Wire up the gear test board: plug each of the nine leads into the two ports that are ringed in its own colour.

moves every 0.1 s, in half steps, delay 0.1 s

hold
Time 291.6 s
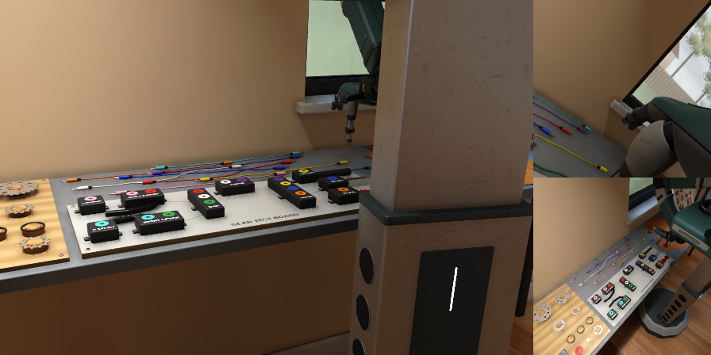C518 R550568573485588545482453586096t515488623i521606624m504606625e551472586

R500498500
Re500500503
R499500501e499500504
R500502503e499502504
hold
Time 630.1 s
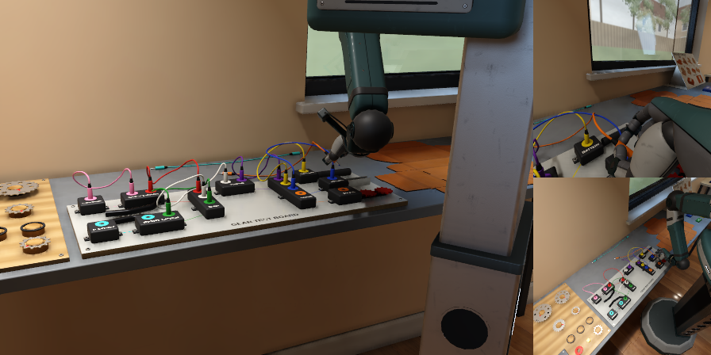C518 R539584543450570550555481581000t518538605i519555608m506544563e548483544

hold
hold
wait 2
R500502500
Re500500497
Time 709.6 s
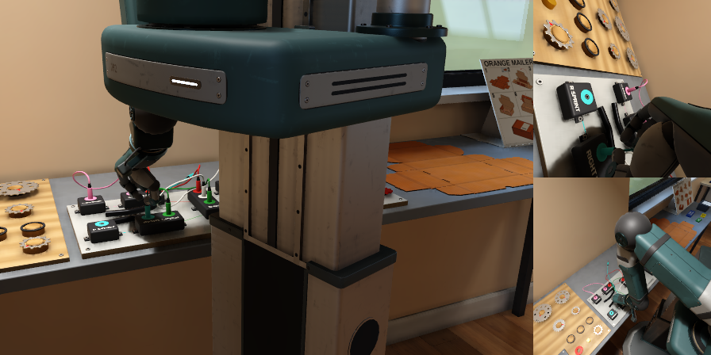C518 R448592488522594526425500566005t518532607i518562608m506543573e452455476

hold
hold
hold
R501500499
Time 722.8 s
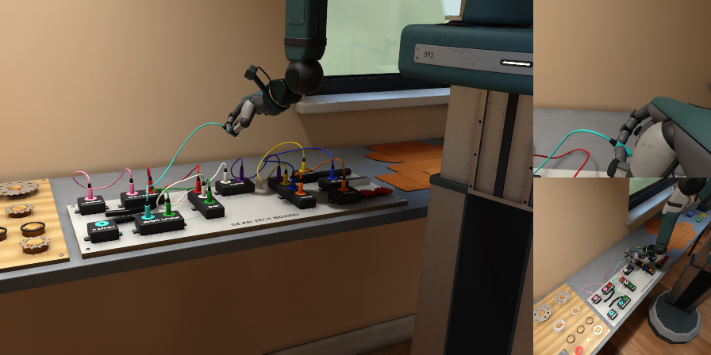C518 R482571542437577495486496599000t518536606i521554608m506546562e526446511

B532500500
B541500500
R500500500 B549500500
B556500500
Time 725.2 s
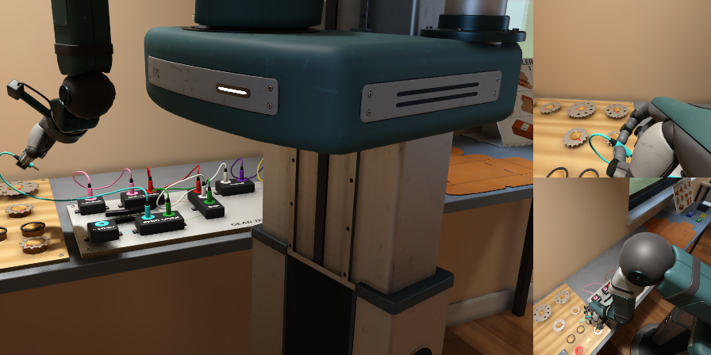C518 R398571476437577495487495599000t518536606i521554608m506545563e443446445

hold
hold
hold
R526500510502508504500
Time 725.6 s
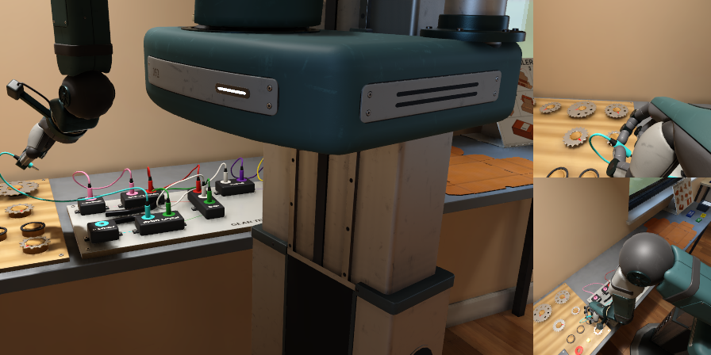C518 R398571476437577495487495599000t518536606i521554608m506545563e443446445

R557500521505514510500
R583502530507522514500
R599504536507526517500t502508496i500491494
R610510539508530518500t502510495i500489492
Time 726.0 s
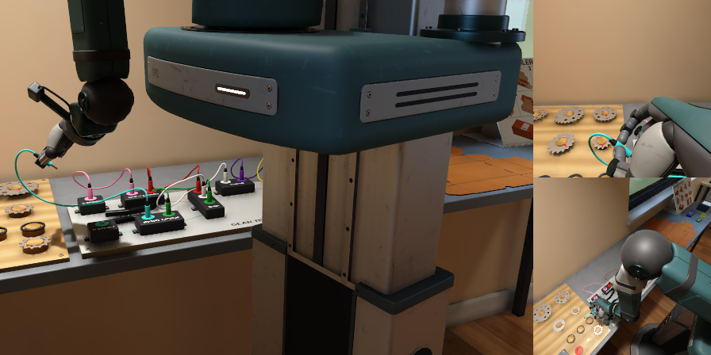C518 R407570480432573503496492600000t518536606i521554608m506545563e447448450

R612518540511532518500t502512494i501488491
R593534534509526514500t502514493i502486490
R570552527506520508500t502516491i502485488
R544556517503512505500t502515492i502486490
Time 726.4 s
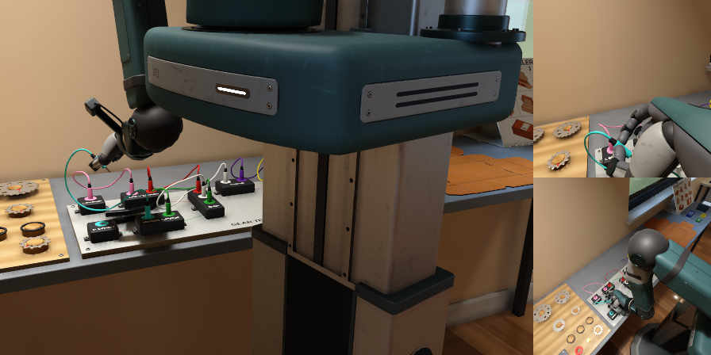C518 R430575489427564524520487597000t519536606i519554607m506545563e457464463

R526550510501508501500t501511495i502489493m500501499
R513530506t501507497i502493495
R506512502
Ri501492495
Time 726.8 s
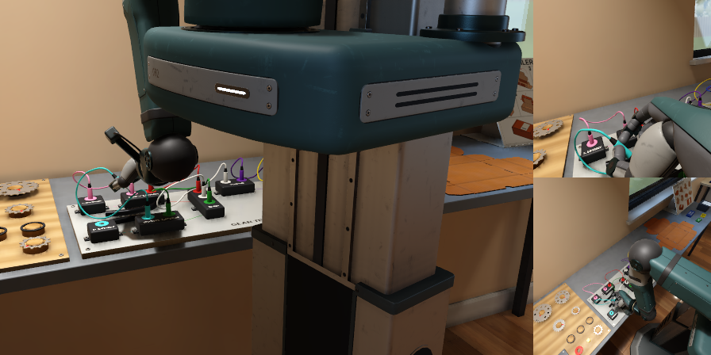C518 R435584491427562528524486596000t519536606i520554608m506546562e459472466

Rm500500501
hold
hold
R491504489499502513500
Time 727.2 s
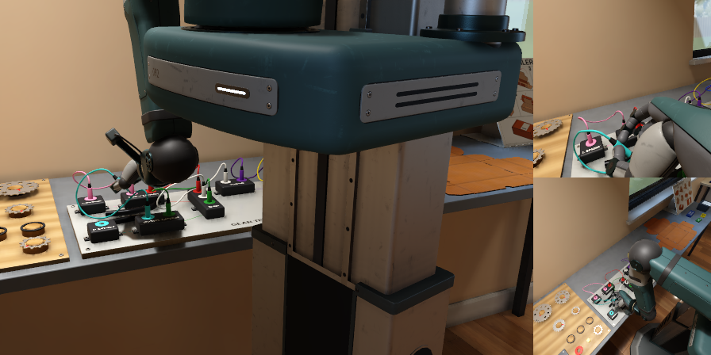C518 R435584491427563528525486596000t519536606i521554608m506546562e459472466

R480508477499504528500
R472514468498504538500t501508496i500491494
R471516466498502541500t501507497i500492495
R471518466497500543500
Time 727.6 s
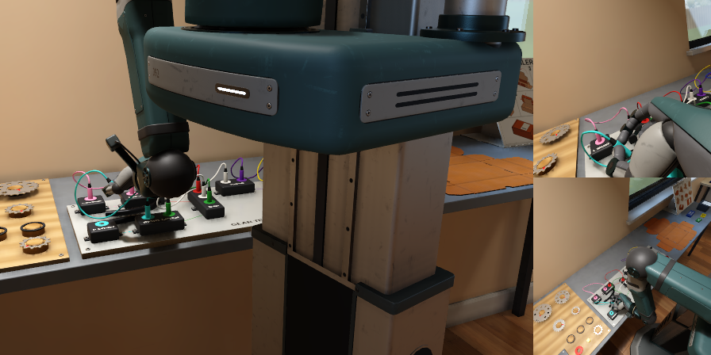C518 R430585486416547529529493595000t519536606i520554608m506546563e454483464

R475518470497500537500
R483524480496498526500
R491528489498500514500
R496520496
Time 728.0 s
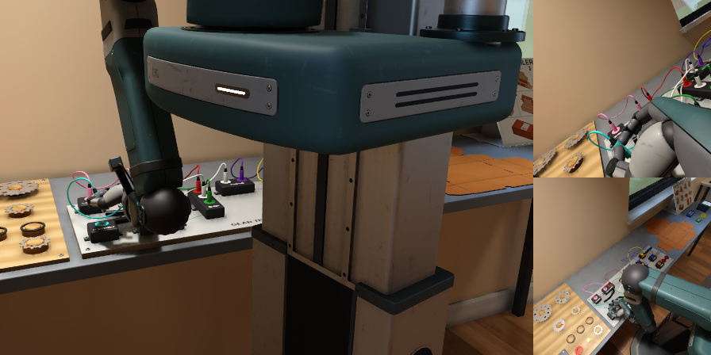C518 R426589481408527528529502596000t519536606i519554608m506546563e451494460

hold
hold
R500500500500500500500
hold
R501506499503500500500
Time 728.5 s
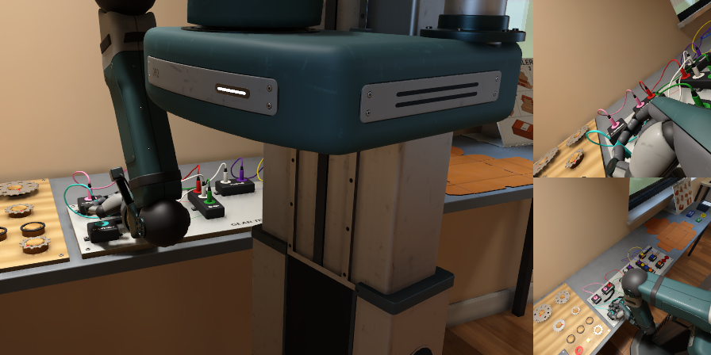C518 R425591481407526528529502596000t519536606i519554608m506546563e451495460

R503510500504500498500
R503512500
R500510500
R501506499
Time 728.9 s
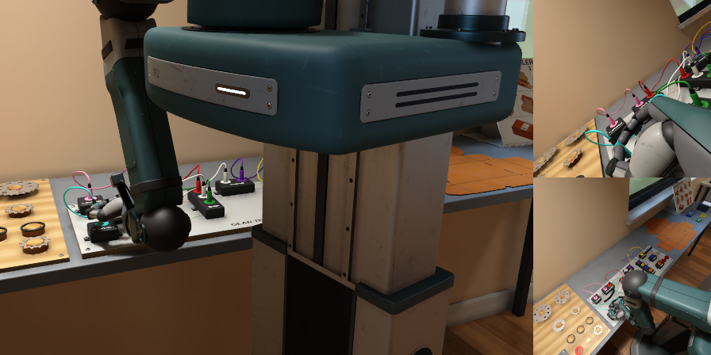C518 R426593481407526528529500596000t519536606i519554608m506546563e451498460

R501504499
R505504497t499508496i501491494
R505504497t500510495i502490493
R504504498t500512494i503488492
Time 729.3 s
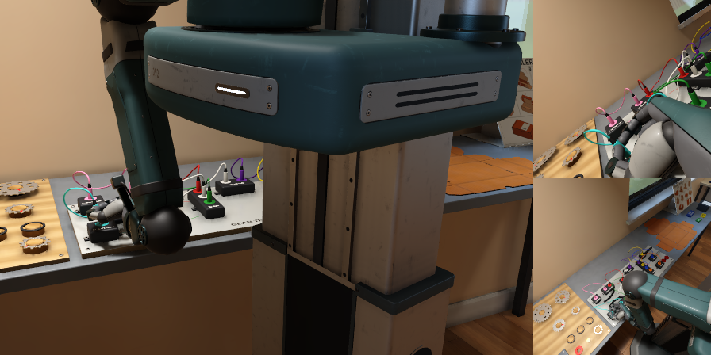C518 R426593481408526528529500596000t520536606i519554608m506546563e451498460

R504506501t500514492i503486490
R506506500500502500500t500515491i504485489
R510506495499502499500t500517490i504483488
R512506492497500495500i504483487
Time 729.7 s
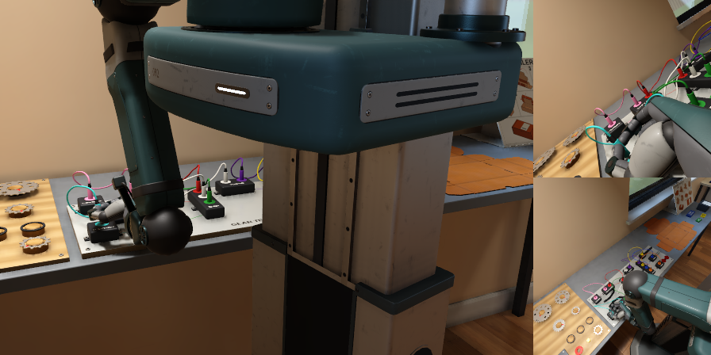C518 R427593481408526529530500595000t521537606i519554607m506546563e452499460

R511508491495500488500
R509510490493498483500
R507508493495498482500
R502508494491496476500
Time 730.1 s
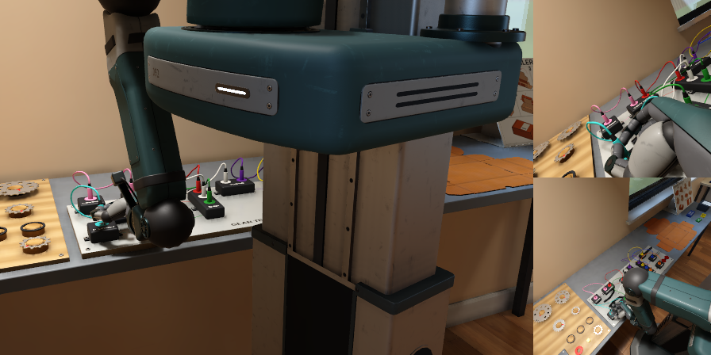C518 R428594480410534527529500596000t522537606i519554607m506546563e452496461

R498508496491494474500
R499506499496496489500
R503506497502502504500
R501506499500502503500t497516490
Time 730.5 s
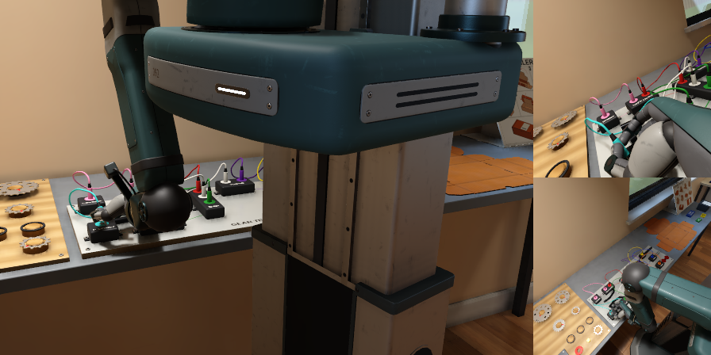C518 R428595480414544524527500596000t522537606i519554607m506546563e452491462

R499506499497498495500
R500506497498498493500
hold
hold
